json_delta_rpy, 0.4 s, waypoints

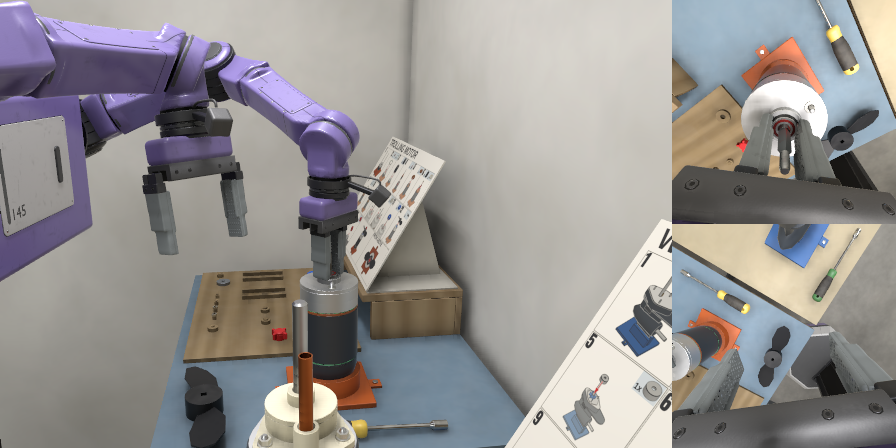R 413 -147 335, 13 -11 -98, -63 -77 0, 94. L 559 62 220, -1 0 -100, -58 -82 0, 26. Base. Camera 598 -827 535, -3 97 -26, 100 3 0

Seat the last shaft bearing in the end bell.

{"right": {"position": {"x": 0.0, "y": 0.1, "z": 0.0}}, "left": {"position": {"x": -0.3, "y": -0.2, "z": -0.4}, "rotation": {"roll": 0.0, "pitch": 0.0, "yaw": 0.5}, "grip": 0.44}}
